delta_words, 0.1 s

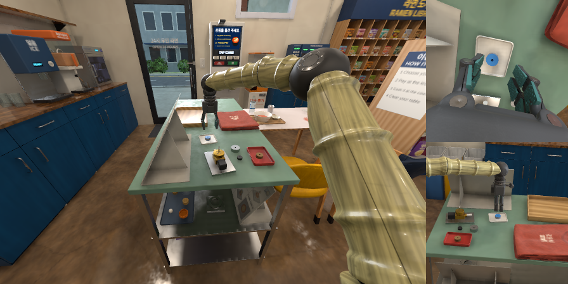R -18 344 764, 0 100 -1, 99 0 15, 61. Camera 441, 0 51 86, 100 0 0

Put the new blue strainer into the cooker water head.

R left 9 down 21 away 8 tipaway 1
